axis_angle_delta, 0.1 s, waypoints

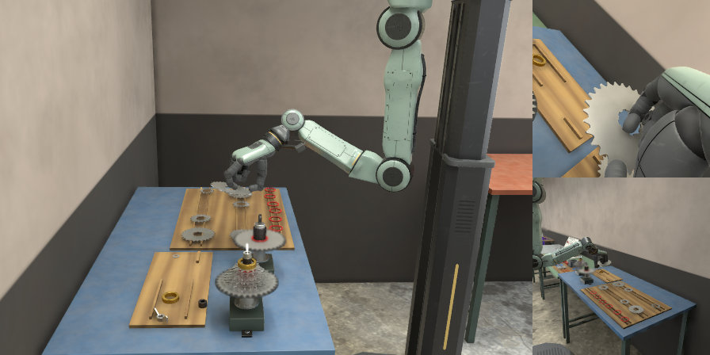R 505 31 183, 21 13 -97, 81 52 25, 22, tips 23 28 129, 23 85 130, 8 53 84, -14 49 75. Base. Camera 298 1452 678, 9 -95 -30, -99 -10 2

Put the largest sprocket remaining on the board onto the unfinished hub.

position: -1.6 2.2 0.2; rotation: 0.16 -0.10 0.98 9.2; gripper: 2.0; thumb: 0.0 0.1 0.0; index: 0.0 -0.2 -0.1; middle: 0.0 0.0 0.1; ring: 0.0 0.0 0.1
base: 0.0 0.0 0.0
